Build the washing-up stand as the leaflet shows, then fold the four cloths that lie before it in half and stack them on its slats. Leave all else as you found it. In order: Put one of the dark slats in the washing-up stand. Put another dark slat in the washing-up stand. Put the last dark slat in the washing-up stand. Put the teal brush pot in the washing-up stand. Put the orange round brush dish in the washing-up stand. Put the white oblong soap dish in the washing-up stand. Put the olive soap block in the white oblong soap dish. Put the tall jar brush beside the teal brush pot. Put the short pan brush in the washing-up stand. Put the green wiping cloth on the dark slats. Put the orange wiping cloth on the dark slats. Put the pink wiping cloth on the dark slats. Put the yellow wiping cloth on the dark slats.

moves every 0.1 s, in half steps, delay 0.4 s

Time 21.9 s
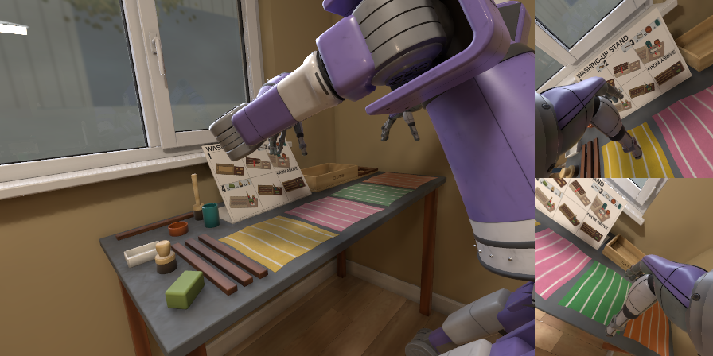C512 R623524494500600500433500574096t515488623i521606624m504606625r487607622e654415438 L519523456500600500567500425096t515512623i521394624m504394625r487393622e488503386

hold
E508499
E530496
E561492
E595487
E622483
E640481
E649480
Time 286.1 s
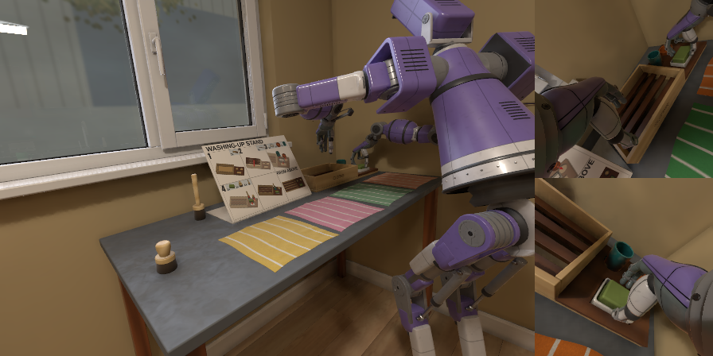C512 R624568605500600500438500578052t515513624i524580625m507580626r490540566e687525530 L567536547500600500516500401068t515495624i524412625m506412625r490459566e520484465

R502472500
R502458498500500498500
R504446491500502498500
R508444483500504500500
R517460467500510500500e530508494
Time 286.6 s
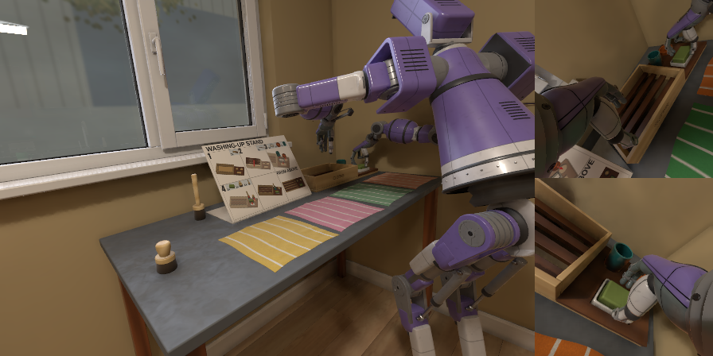C512 R624566605499600500438500578052t515513624i524580625m507580626r490540566e687525530 L567536547500600500516500401068t515495624i524412625m506412625r490459566e520484465

R527478453500514498500
R532490439500516500500
R535498434498518500500
R536502430498520500500
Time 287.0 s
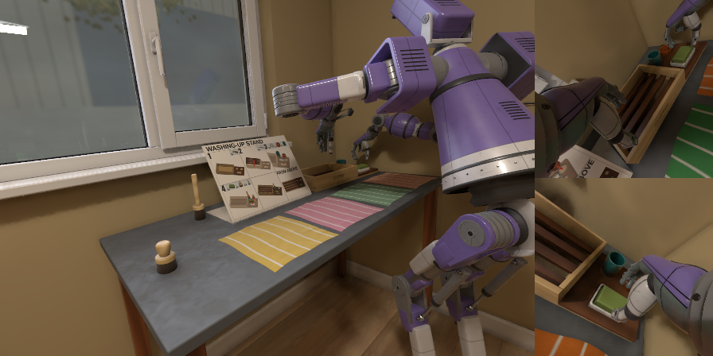C512 R625555603500600500439500579052t515513624i524580625m507580626r490540566e689524531 L567536547500600500516500401068t515495624i524412625m506412625r490459566e520484465

R536502430498520500500
R535502432498520500500
R538500430498520500500
R537500432498520498500
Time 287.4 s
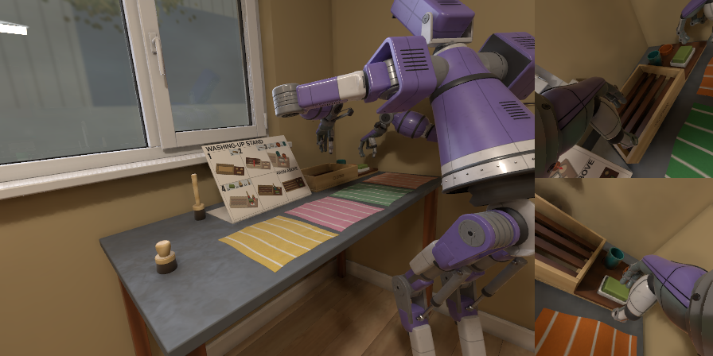C512 R632552591500600501449499586052t515513624i524580625m507580626r490540566e698530525 L567536547500600500516500401068t515495624i524412625m506412625r490459566e520484465

R535502432498518498500
R535502432498518500500
R535502434498520500500
R529502443498518500500
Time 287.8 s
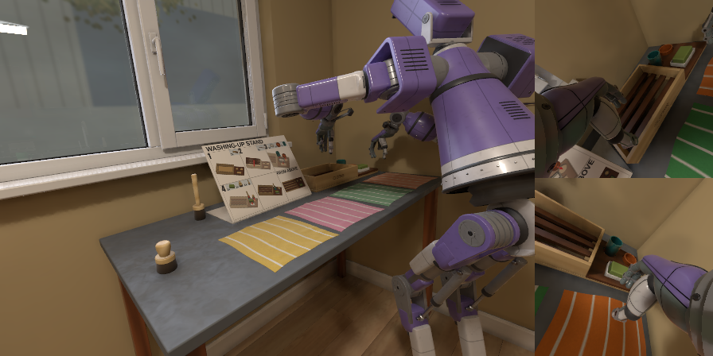C512 R640552576500600501463499593052t515513624i524580625m507580626r490540566e706537516 L567536547500600500516500401068t515495624i524412625m506412625r490459566e520484465

R522502456498512500500e517508477
R515500470498508498500
R510500482500506498500
hold
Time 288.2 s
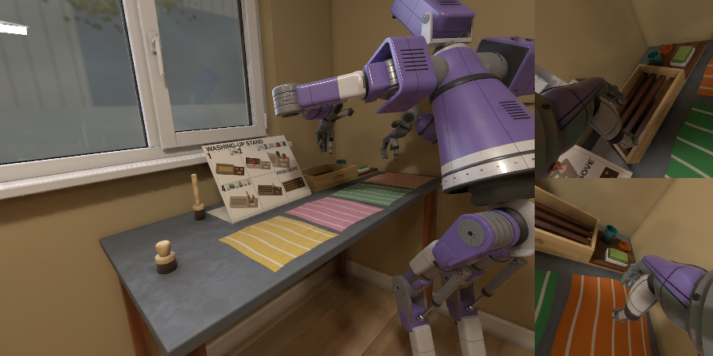C512 R647552561500600501477499597052t515513624i524580625m507580626r490540566e711542507 L567536547500600500516500401068t515495624i524412625m506412625r490459566e520484465

hold
hold
R500500500 B500501501
B499504505
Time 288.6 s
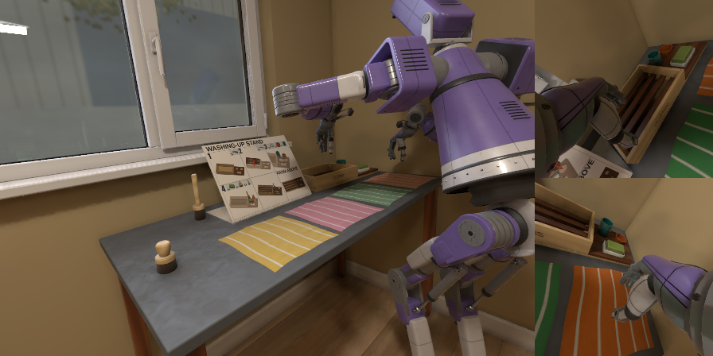C512 R651552554500600500484500599052t515513624i524580625m507580626r490540566e713543503 L567536547500600500516500401068t515495624i524412625m506412625r490459566e520484465

B496509512
B494514520
B492519527
B490524532
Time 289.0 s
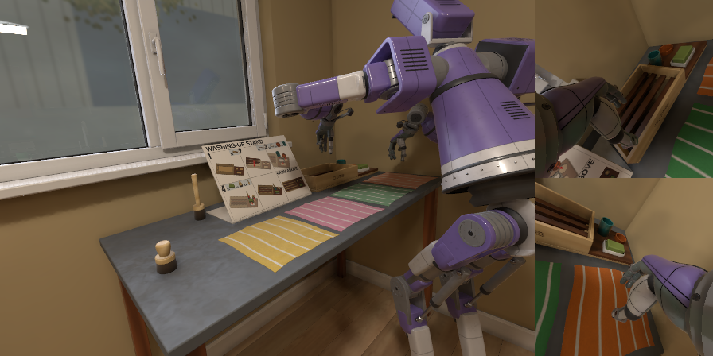C512 R651552554500600500484500599052t515513624i524580625m507580626r490540566e713543503 L567536546500600500517500401068t515495624i524412625m506412625r490459566e520484465

B488528537
B487530541
B486533545
B485535548
